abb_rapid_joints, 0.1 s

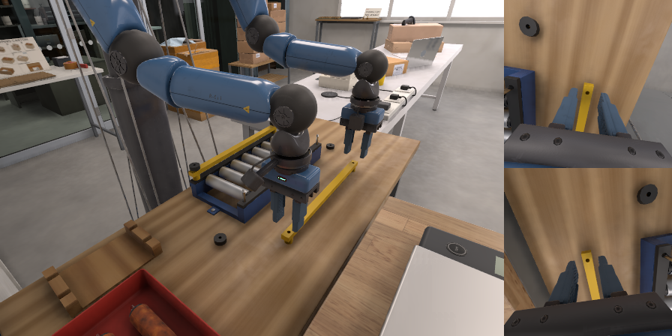R joints -10 22 64 0 -86 -79, 557 -134 63, 0 0 -100, -100 2 0, 34. L joints 0 22 64 0 -86 -91, 565 213 64, 0 0 -100, 100 -2 0, 34. Torso joints 845. Base. Camera 766 -497 435, -54 66 -52, 79 61 -4
T_ROB_R: MoveAbsJ [-9.7,22.0,63.9,0.0,-85.9,-79.0], vmax, fine, tool0;
T_ROB_R: g_MoveTo 34.5;
T_ROB_L: MoveAbsJ [-0.4,22.1,63.7,0.0,-85.9,-90.8], vmax, fine, tool0;
T_ROB_L: g_MoveTo 34.5;
Set_torso [845.0];
Set_base [0.0,0.0,0.0];

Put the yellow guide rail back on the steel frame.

T_ROB_R: MoveAbsJ [-9.7,22.2,63.1,0.0,-85.4,-79.0], vmax, fine, tool0;
T_ROB_L: MoveAbsJ [-0.3,22.1,63.2,0.0,-85.4,-90.8], vmax, fine, tool0;
Set_base [0.2,0.1,0.0];
